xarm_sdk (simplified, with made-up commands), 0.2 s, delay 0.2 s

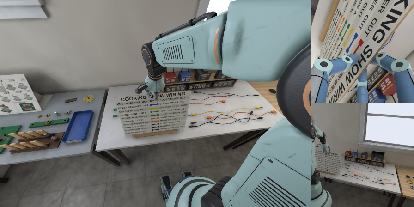R 432 150 293, 20 0 -98, 98 1 20, 19, tips 0 -17 147, 15 9 147, -15 9 146. Base. Head -8 51. Camera 48 199 696, 63 -9 -78, -14 -99 0
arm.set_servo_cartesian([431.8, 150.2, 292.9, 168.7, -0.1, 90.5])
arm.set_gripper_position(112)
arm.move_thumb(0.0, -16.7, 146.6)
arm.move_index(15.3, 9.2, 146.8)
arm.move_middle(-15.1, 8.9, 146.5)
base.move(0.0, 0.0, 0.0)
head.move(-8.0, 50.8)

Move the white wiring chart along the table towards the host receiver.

arm.set_servo_cartesian([400.2, 150.3, 302.6, 176.0, -0.1, 90.6])
arm.set_gripper_position(0)
arm.move_thumb(0.0, -8.7, 146.6)
arm.move_index(8.0, 4.4, 146.5)
arm.move_middle(-8.5, 4.7, 146.7)
base.move(0.0, -0.2, 0.0)
